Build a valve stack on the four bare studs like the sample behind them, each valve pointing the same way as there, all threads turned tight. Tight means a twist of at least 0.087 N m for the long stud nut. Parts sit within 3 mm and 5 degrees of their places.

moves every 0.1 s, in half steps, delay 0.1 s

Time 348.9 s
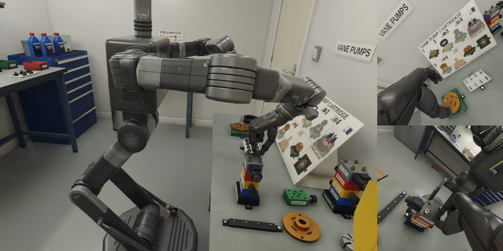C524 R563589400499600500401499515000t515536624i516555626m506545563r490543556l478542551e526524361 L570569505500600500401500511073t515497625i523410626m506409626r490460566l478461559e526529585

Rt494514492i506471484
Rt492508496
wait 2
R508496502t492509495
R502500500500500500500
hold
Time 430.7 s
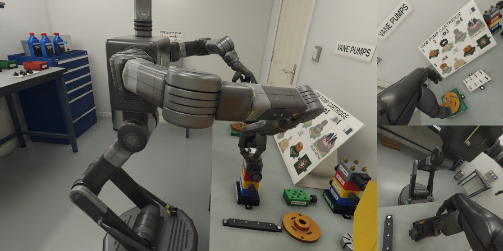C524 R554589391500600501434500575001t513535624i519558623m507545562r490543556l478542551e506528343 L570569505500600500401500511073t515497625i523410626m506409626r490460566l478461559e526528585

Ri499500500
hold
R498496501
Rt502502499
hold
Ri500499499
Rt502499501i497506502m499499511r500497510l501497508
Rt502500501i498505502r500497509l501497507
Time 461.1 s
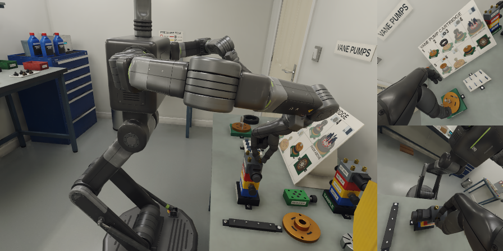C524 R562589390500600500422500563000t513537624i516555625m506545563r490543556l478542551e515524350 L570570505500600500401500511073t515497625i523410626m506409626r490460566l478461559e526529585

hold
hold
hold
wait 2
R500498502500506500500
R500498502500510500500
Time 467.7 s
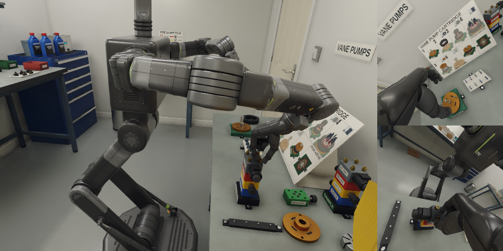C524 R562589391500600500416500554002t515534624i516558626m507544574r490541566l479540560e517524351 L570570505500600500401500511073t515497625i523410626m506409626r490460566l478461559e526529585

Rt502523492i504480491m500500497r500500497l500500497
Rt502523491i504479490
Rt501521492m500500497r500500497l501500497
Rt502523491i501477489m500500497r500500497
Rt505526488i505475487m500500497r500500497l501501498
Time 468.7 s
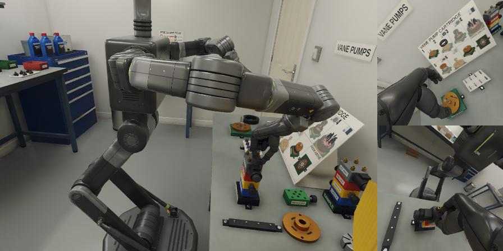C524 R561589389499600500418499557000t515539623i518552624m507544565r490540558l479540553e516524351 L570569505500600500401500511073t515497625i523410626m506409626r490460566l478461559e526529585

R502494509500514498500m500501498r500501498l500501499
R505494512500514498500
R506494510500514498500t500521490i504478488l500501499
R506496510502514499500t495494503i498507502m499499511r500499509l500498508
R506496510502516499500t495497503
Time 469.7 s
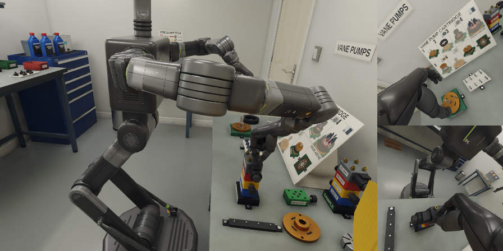C524 R561589390499600500433500575000t522547622i517554624m506544572r491540564l479539558e512525347 L570569505500600500401500511073t515497625i523410626m506409626r490460566l478461559e526528585

Rt497522488m500500497r500500497l501500497
Rm500500497
Rt492490504i499503501m500500504r499500504l500500503
Rt492493503i500499500
Rt493504499i502487495m500500502r500501502l500500502
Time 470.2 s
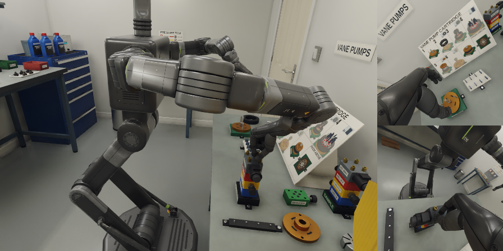C524 R561589390500600500434500575000t524550621i516557625m506544572r490540564l479539557e512524347 L570569506500600500401500511073t515497625i523410626m506409626r490460566l478461559e526528585

Rt495515492i505474487m500500497r500500497l500500498
Rt496519489i506471485r500500497
R500498500500500500500m500500497r500500497l501500497
R500498500m500500497r500500497
Rt495516491i505473486m500500497l501501498
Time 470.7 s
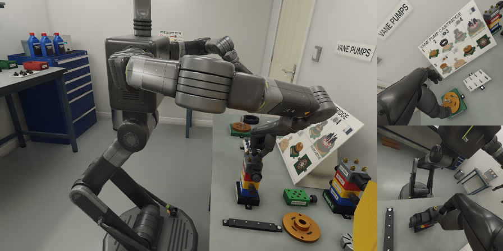C524 R561589391500600500434500575000t524552620i516554624m506544569r490540561l479539556e512524347 L570570506500600500401500511073t515497625i523410626m506409626r490460566l478461559e526528585

Rm500500497r500500497l500500498
Rt497516491i505474486l500500498
Rt496510495i504479490r500500499l500500499
Rt492495501i501493497m500499503r500500502l500500503
Rt491481504i499507501m500499505r500501505
Rt491479503i498510501m500500503
Rt491476504i498510502m500500502r500500504l500500502
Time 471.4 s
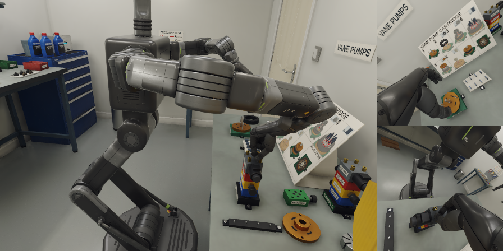C524 R560589390499600500434500575000t523548620i516557625m506543571r490540562l479539556e512524347 L570569505500600500401500511073t515497625i523410626m506409626r490460566l478461559e526528585

Rt490477504m500500502l500500502
Rt494489501m500500502r500500502
Rt500501500m500500502l500500502
Rt502506500i499500500m500500502
Ri500500499
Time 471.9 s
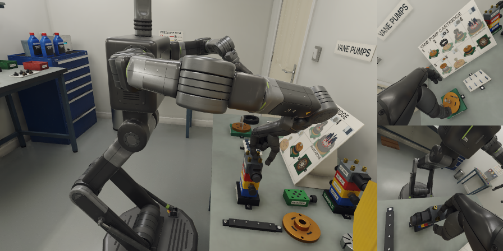C524 R561589390500600500434500575013t514526624i515564626m506543573r490540566l478539559e512524347 L571570505500600500401500511073t515497625i523410626m506409626r490460566l478461559e526528585

R498498501i500499499
R502494500
R502486500t500501500i499501500
R500478500i499501501
R498476501
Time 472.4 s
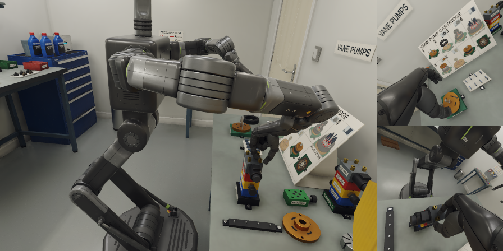C524 R562588390500600500434500575008t515530624i515564625m506543574r490540566l478539559e512523347 L571570505500600500401500511073t515497625i523410626m506409626r490460566l478461559e526528585

R498476501
R498482501
hold
R498496500
hold
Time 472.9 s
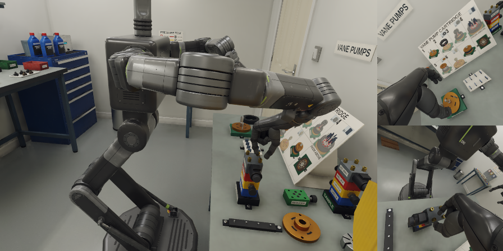C524 R562584390500600500434500575009t515530624i515564626m506543574r490540566l478539559e512522347 L570570505500600500401500511073t515497625i523410626m506409626r490460566l478461559e526528585

hold
R498502501500486500500
R498508501500474500500
R498518501500468498500
R498522501500470498500
R498520500500480500500e514502511
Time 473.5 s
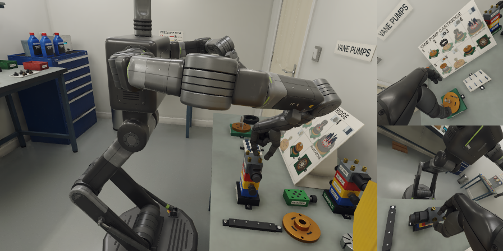C524 R562586390500600500425500566009t515530624i515564626m506543574r490540566l478539559e514523349 L570570505500600500401500511073t515497625i523410626m506409626r490460566l478461559e526528585

R498510500
R498504500500498500500
R498500501
hold
hold
Ri500500499
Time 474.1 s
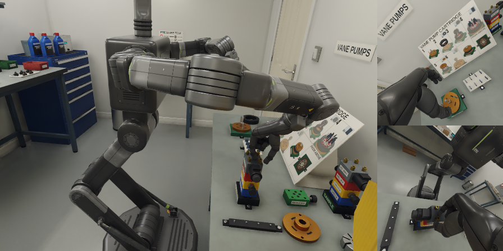C524 R562589390500600500419500559008t515530624i515564626m506543574r490540566l478539559e516524351 L570570505500600500401500511073t515497625i523410626m506409626r490460566l478461559e526528585

Ri500499499
hold
Ri499501500
Ri499501501
hold
hold
hold
Ri500500499
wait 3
Rt500504500i500496501
R498498501
Rt500504500i500495500
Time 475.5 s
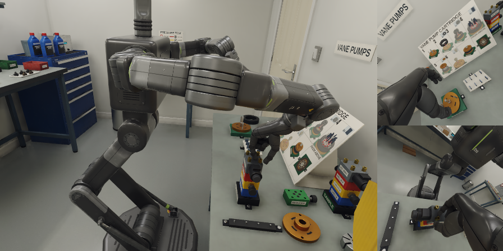C524 R562589390500600500419500559006t515532624i515562626m506543574r490540566l478539559e516524351 L570570505500600500401500511073t515497625i523410626m506409626r490460566l478461559e526528585

Rt500504500i501492499
R498498500500498500500t500504500
Rt499500500i500496500
Rt501511496i502487495m500500498r500500499l501500499
Rt502522491i504476489m500500497r500500497l501500497
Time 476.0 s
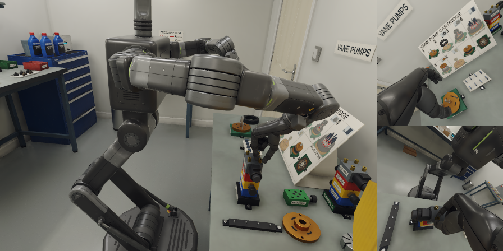C524 R562589391500600500419500558000t515535624i516557627m506543574r490540566l479539559e516524351 L570570506500600500401500511073t515497625i523410626m506409626r490460566l478461559e526528585

Rt503530486i506469483m500500497
R498498500m500500497r500500497l501500497
Rt503529486i504469483m500500497r500500497l500500498
Rt504529486m500500497l500500498
Rm500500497r499500497l500500498
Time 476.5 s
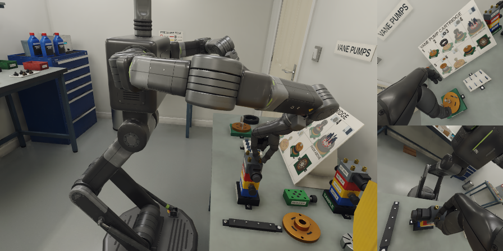C524 R562589391500600500419500558000t515537624i517555626m506544569r491540561l479539555e516524351 L570570506500600500401500511073t515497625i523410626m506409626r490460566l478461559e526528585

hold
Rm500500497r500501497l500501498
R498498500500504500500
R498498500500510500500m500500497r500501498l500501498
R498498500500514500500
R498498500500514498500
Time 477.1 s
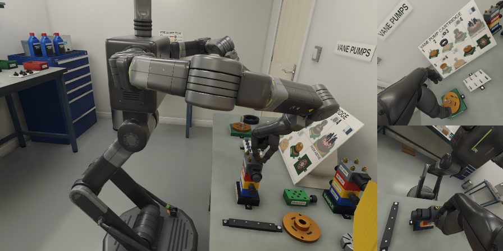C524 R562589391500600500421499562000t514537624i517555626m506544564r490541557l478541552e515524350 L570570506500600500401500511073t515497625i523410626m506409626r490460566l478461559e526528585

R498498500499512498500t506529487i505469484m500501499r500501499l500501499
R498498500498514500500
R500498500500514500500
R500498500500514500500
R500498500500514498500t508529486r499501499
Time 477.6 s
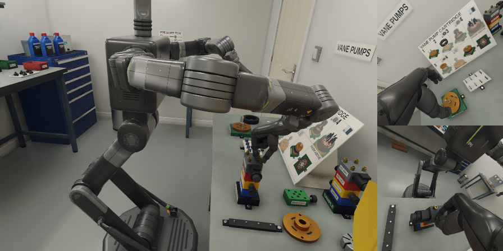C524 R562589391500600500429500570000t513537624i517555626m506545563r490542556l478542551e513524348 L570570506500600500401500511073t515497625i523410626m506409626r490460566l478461559e526528585

R500498500500514500500
R500498500500514500500
R500498500500514500500
R500498500500510498500
Rt510529486
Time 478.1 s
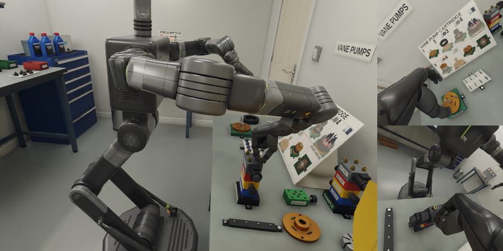C524 R562589390500600500437500578000t512537623i517555626m506545563r490543556l478542551e511525347 L570570505500600500401500511073t515497625i523410626m506409626r490460566l478461559e526528585

hold
hold
hold
R500498500500506500500
R500498500500512500500
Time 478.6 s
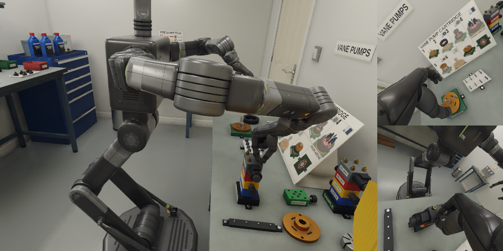C524 R562589391500600500438500578000t513537624i517555626m506545563r490543556l478542551e511525347 L570570505500600500401500511073t515497625i523410626m506409626r490460566l478461559e526528585

R500498500500514500500t511529486e489492493
R500498500499514498500
R500498500499514498500
R498498500500514500500
R500498500500510500500
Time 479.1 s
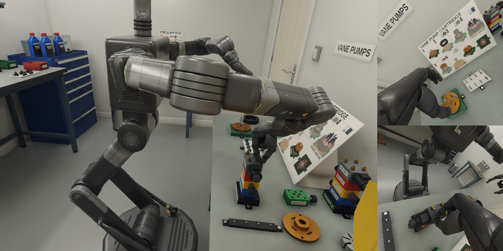C524 R562589391500600500447500585000t513537624i517555626m506545563r490543556l478542551e509524345 L570569505500600500401500511073t515497625i523410626m506409626r490460566l478461559e526528585

Rt512529486i505470484
hold
hold
hold
R498498500500506500500
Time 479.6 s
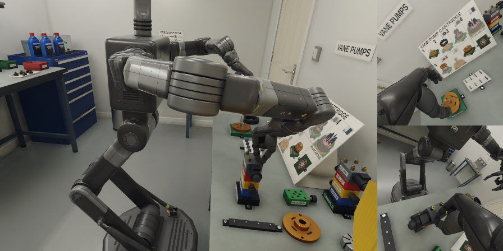C524 R562589391500600500450500586000t514537624i517555626m506545563r490543556l478542551e508524345 L570570505500600500401500511073t515497625i523410626m506409626r490460566l478461559e526528585

R498498500500510500500
R498498500500514500500t513530486
R498498500500512498500
R498498500500508498500
hold
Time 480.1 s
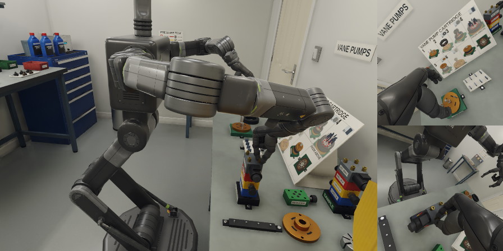C524 R562589391500600500456500590000t514537624i517555626m506545563r490543556l478542551e506524343 L570570506500600500401500511073t515497625i523410626m506409626r490460566l478461559e526528585

hold
R498498500500502500500
hold
hold
R498498500500506500500
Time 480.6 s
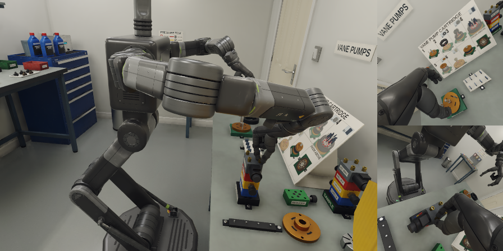C524 R562589391500600500458500591000t514537624i517555626m506545563r490543556l478542551e506524343 L570570506500600500401500511073t515497625i523410626m506409626r490460566l478461559e526528585

R498498500498510500500t514530485
R498498500498514500500
R498498500500514500500
hold
hold
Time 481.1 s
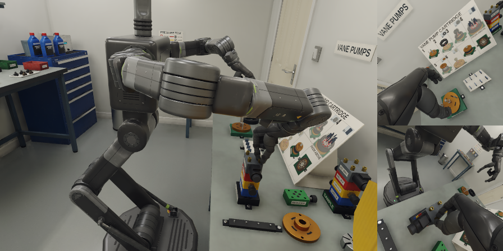C524 R562589391500600500466500594000t515537624i517555626m506545563r490543556l478542551e504525342 L570570506500600500401500511073t515497625i523410626m506409626r490460566l478461559e526528585

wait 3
R498498500t507516494i502484494
R498498500500498500500t500501500i500499500
Rt500499500i500501500
R498498501500496500500t500498500i500501500
R500496502500488500500t501498499i500501499
